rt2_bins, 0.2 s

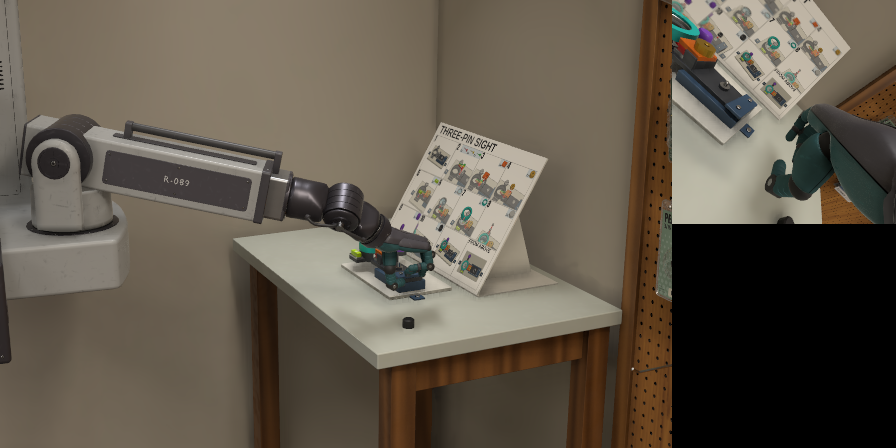R 657 -126 55, 24 -2 -97, 95 21 23, 15, tips 18 24 104, 17 71 105, 6 36 86, -8 31 78, -18 32 70. Base. Camera -84 -1946 733, 30 91 -28, 95 -31 0

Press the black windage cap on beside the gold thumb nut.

0 115 100 121 133 147 97 214 128 128 128 128 128 128 128 128 128 128 128 128 128 128 128 128 128 128
